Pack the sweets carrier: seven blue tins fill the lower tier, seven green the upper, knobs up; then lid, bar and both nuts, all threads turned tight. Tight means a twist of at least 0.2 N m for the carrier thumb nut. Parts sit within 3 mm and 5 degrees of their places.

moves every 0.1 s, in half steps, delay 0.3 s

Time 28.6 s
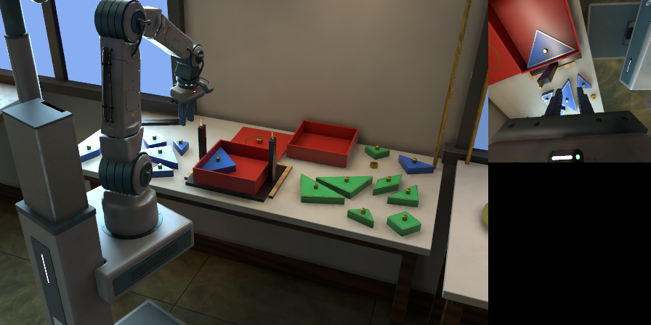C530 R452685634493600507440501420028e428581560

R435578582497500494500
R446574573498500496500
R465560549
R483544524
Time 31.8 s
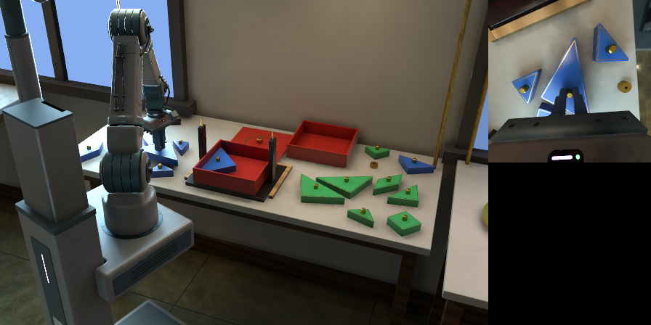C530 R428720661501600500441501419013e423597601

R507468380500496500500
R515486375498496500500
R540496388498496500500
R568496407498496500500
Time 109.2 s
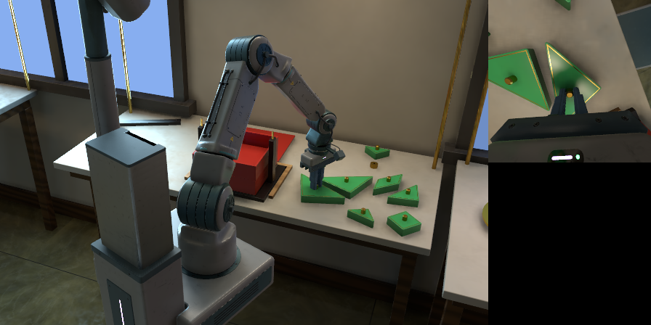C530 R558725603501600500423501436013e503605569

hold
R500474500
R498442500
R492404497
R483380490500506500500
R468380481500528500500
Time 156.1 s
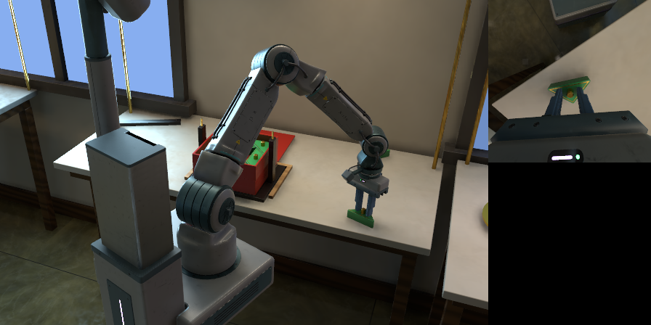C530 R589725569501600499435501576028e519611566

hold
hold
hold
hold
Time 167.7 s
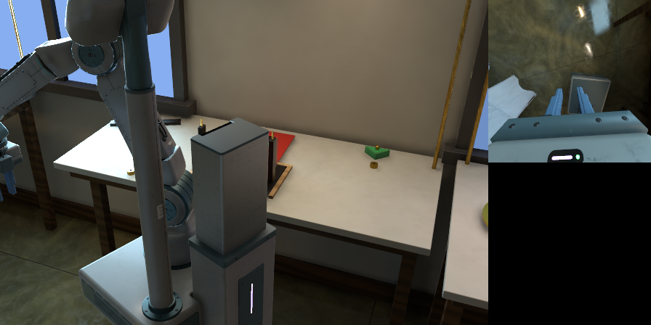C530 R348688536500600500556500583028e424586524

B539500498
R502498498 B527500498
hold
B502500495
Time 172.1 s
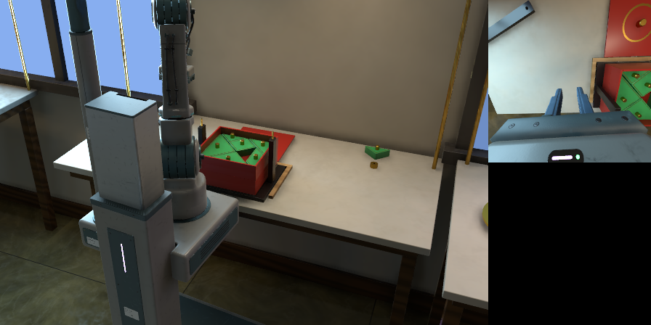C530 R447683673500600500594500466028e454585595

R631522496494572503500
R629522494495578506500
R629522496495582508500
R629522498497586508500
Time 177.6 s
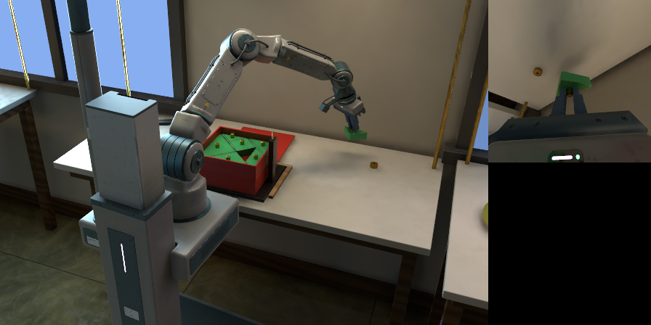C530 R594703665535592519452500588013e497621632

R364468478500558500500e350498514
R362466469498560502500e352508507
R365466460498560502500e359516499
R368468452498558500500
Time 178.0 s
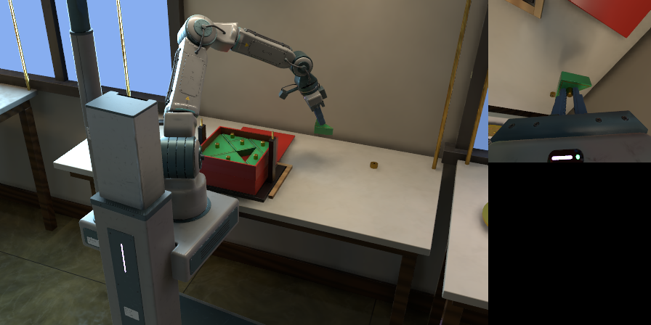C530 R565696662539592504491499600013e465613636

R374468440498556500500
R379468429498554500500
R384472415498550502500e394520461
R393480408498544502500e402522457
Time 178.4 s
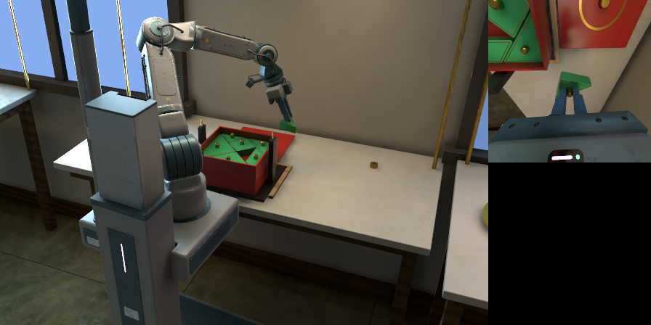C530 R536689653537592488534499594013e435615635

R407498414498536502500e416524461
R423518430498528500500
R454534457498518500500
R482538482
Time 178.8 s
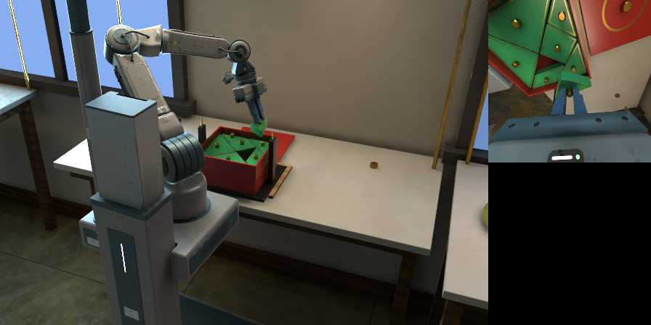C530 R511684635531592477563499577013e412618627

R496526496
hold
hold
hold
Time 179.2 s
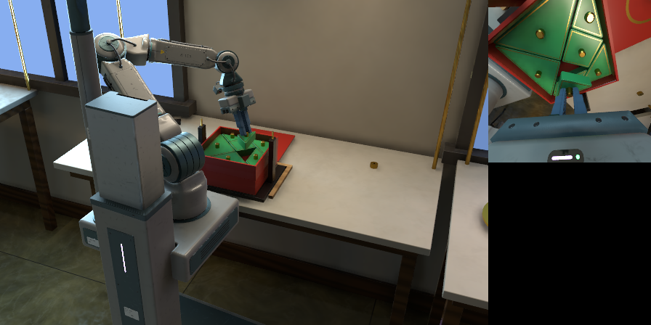C530 R503691628528592473571500570013e402623623

R500504500502500500500
R500510500
R500522500
R500530500
R500532500
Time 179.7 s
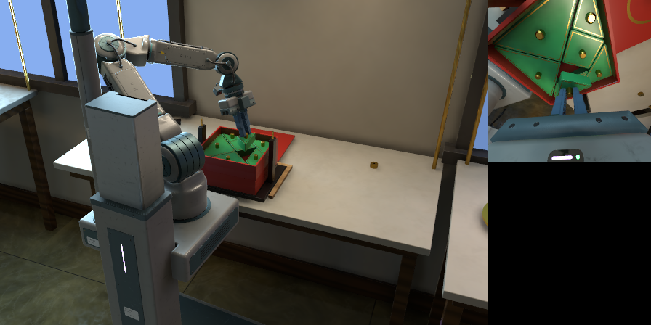C530 R503691628528592473571499570013e402623623

R500528500
R500526500
R500526500
R500526498
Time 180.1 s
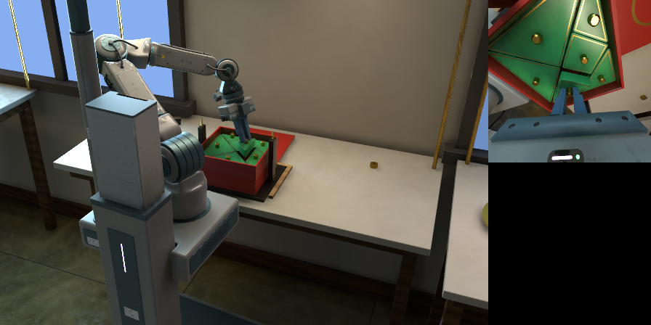C530 R503697628528592473571499570013e402624625

R502522500
R500514500
R500508500
R500504500
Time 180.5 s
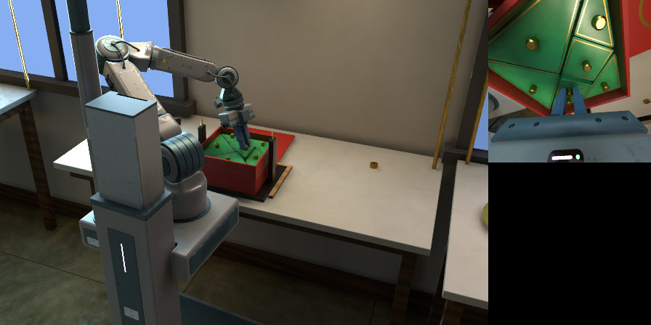C530 R503703628528592473571499570013e403626627

hold
hold
R500500500500500500515
hold
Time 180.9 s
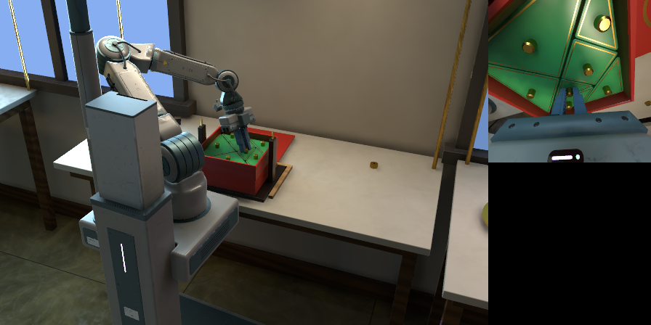C530 R503705628528592473571499570013e403626628

hold
hold
hold
hold
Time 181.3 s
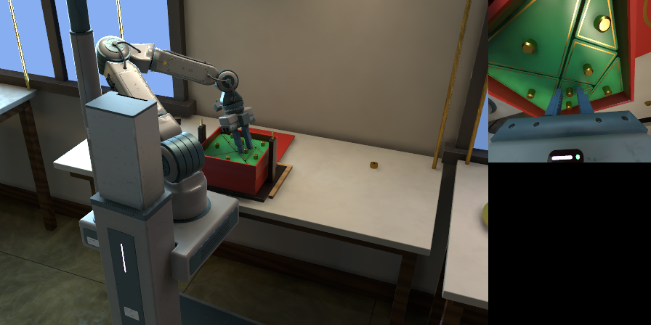C530 R503705628528592473571499570028e403626628

R502474504500500500510
R505450513502500500500
R511438547506500505500e516484502
R519442586509500509500
R528460618511498513500
R530480632514498516500
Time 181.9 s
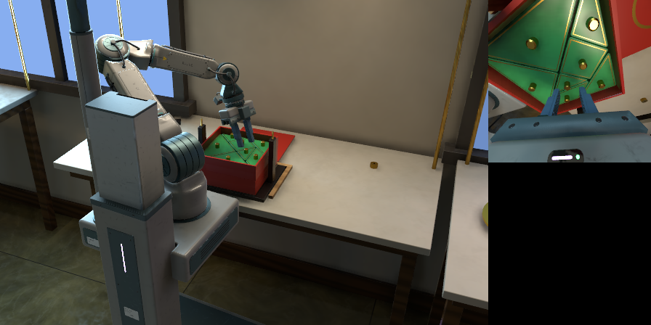C530 R503698630527593475571498570038e403624626

R531498640516500518500e585498549
R529516640518498520500e587510551
R527542630520498520500e585522551
R522568613518498518500e575536550
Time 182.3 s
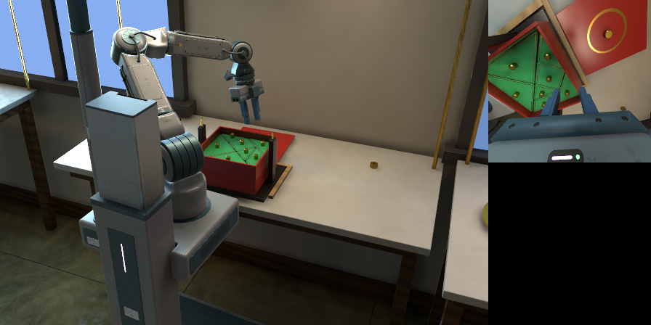C530 R509691656518597483571499571038e415621632

R515594582515498514500e558544544
R509606551513500511500e541544534
R503588524509500507500
R501560508
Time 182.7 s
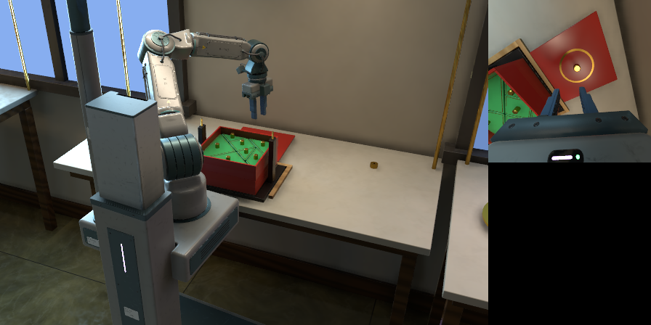C530 R515701682505600495570500571038e433626644

R500530500
R500512498
hold
hold
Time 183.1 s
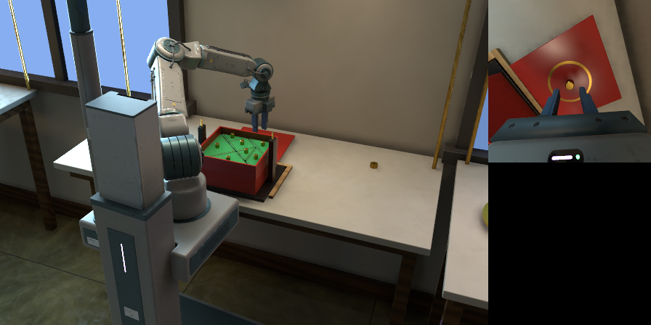C530 R516718687501600499570500572038e439634649

R500514500
R500530500
R500540500
R500538500
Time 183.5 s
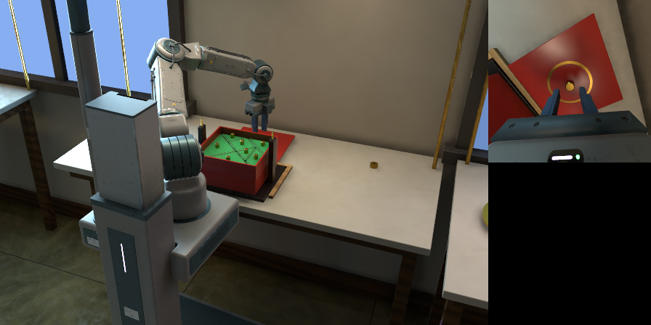C530 R516719687501600500570499572038e439634649

R500528498
R500518500
R500508500
Re498508504
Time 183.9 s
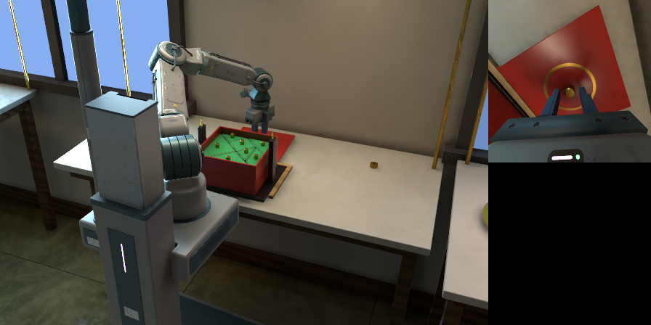C530 R516727687501600500570499572038e440637651

hold
hold
R500500500502500500462
hold
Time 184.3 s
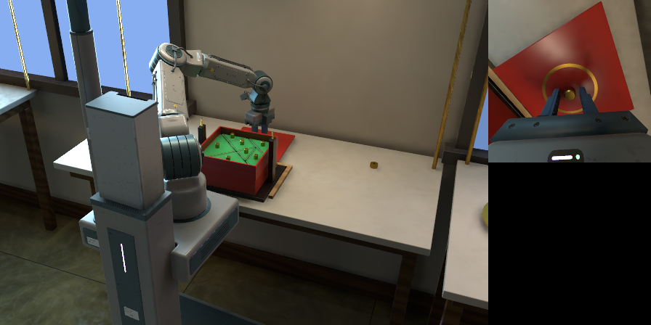C530 R516728686501600500570499571038e440639652

hold
R500500500
hold
hold
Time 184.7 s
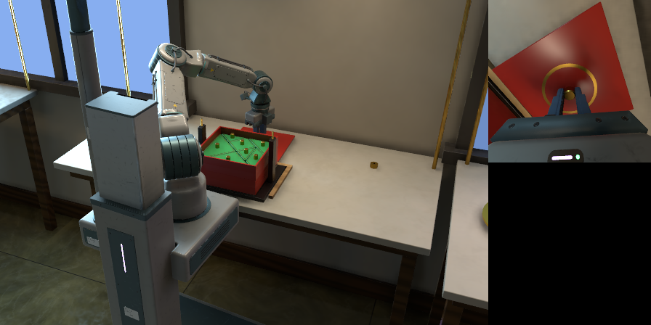C530 R516728686501600501570499572021e440639652

R500478500
R500450500
R502418502
R504396504e496458477
R505390507e500460478
R507396507e506462481
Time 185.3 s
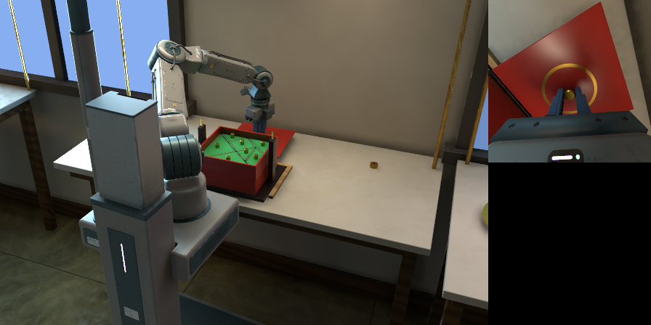C530 R516721687501600501570499572021e440636650

R509424507
R508454499500502500500
R494478465
R476490425
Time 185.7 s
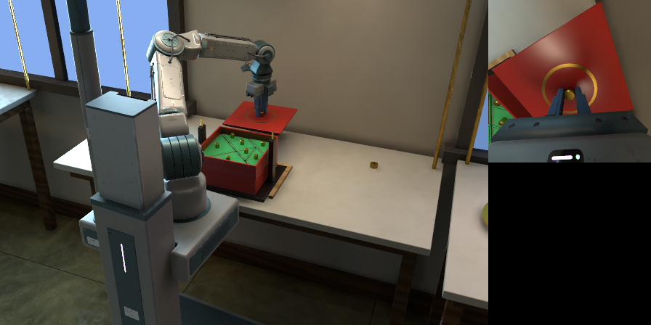C530 R517699688501600501570499571021e440627646

R462496403e446460456
R460498399e445462454
R459500397e449462450
R459498395e453462447
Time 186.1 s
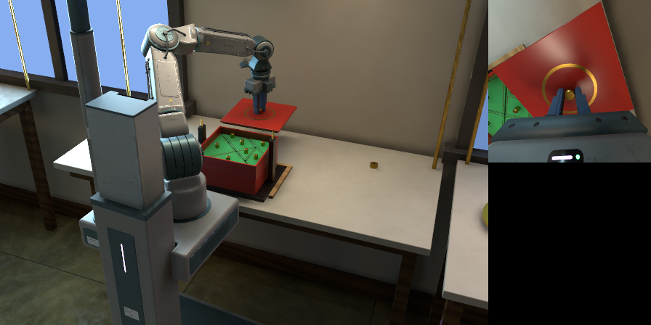C530 R514695678501600501571498571021e437621641

R459498397e456464443
R460498399e458468441
R460498399e460472441
R462498405e463478446
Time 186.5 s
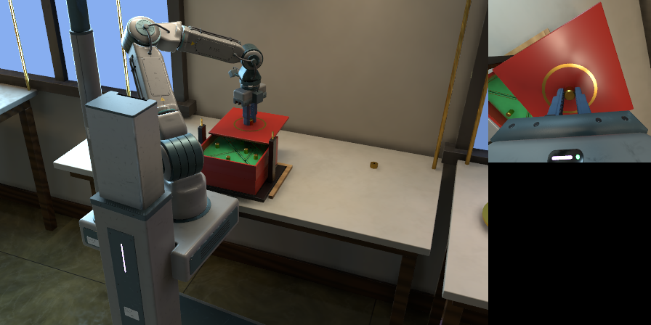C530 R505695656501600501571498571021e425612630

R469500428500500502500e472484459
R481500454
R492498477
R497498492
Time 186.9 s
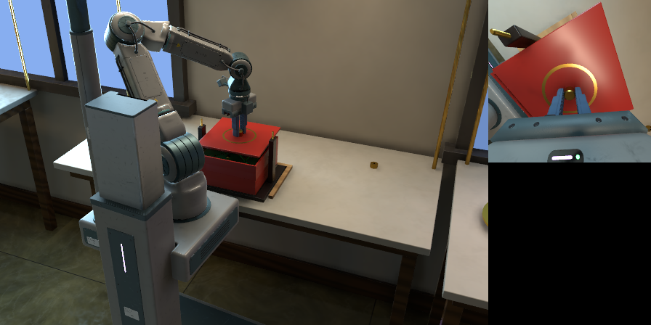C530 R496695635501600501571499571021e416606617

hold
hold
hold
R502502500
R502506498498500498500
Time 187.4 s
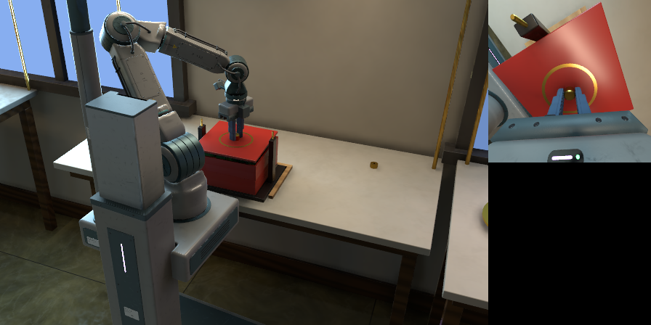C530 R495696631500600501571499571021e414605614

R502508498
R500510500
R500510500
R500508498
R500504498
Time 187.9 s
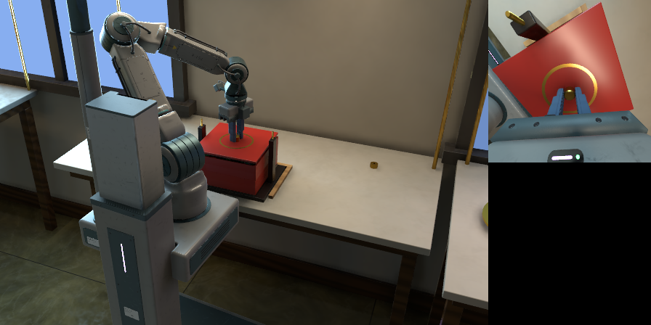C530 R495697631501600500571499571021e414605615

hold
hold
R500498500
hold
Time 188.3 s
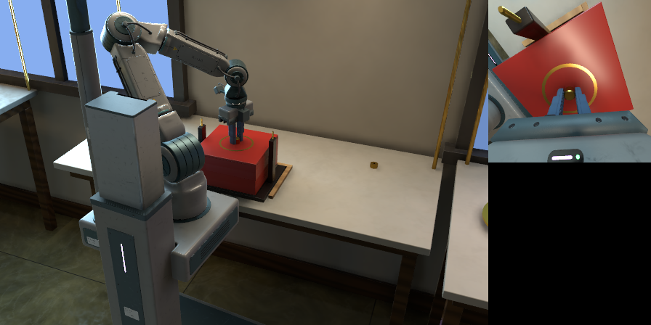C530 R495699631501600500571499571021e415605615

hold
hold
R500500500500500500515
hold
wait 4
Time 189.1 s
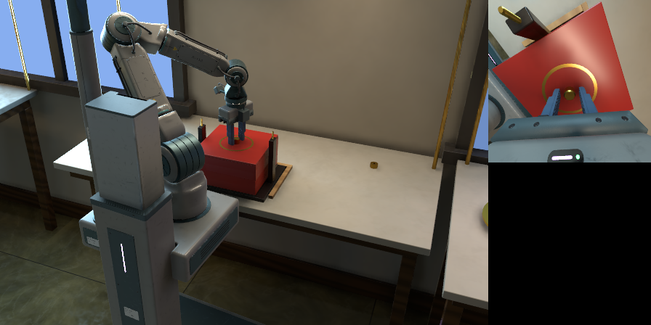C530 R495699631501600500571499571036e414606615

R500476500500500500510
R498452504
R484432518
R466424539
R441440562
R425466583
